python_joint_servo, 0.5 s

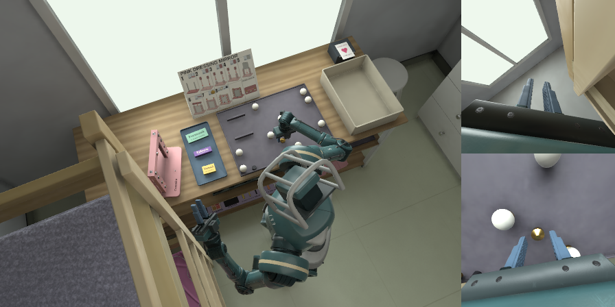R joints -46 29 47 119 50 -95 38, 147 -503 47, -1 0 -100, -84 -55 0, 46. L joints 22 9 -9 138 65 -25 115, 395 89 567, 44 -57 69, 24 82 53, 20. Torso joints 420. Base. Camera 124 388 1800, 15 -39 -91, -97 -23 -6
right.servo_j([-0.810, 0.507, 0.824, 2.084, 0.867, -1.658, 0.663])
right.gripper.move(0.046)
left.servo_j([0.377, 0.164, -0.158, 2.417, 1.134, -0.431, 2.003])
left.gripper.move(0.020)
torso.move(0.420)
base.move(0.000, 0.000, 0.000)

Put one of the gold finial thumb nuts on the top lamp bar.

right.servo_j([-0.795, 0.494, 0.774, 2.039, 0.824, -1.604, 0.648])
right.gripper.move(0.000)
left.servo_j([0.377, 0.163, -0.159, 2.416, 1.133, -0.431, 2.003])
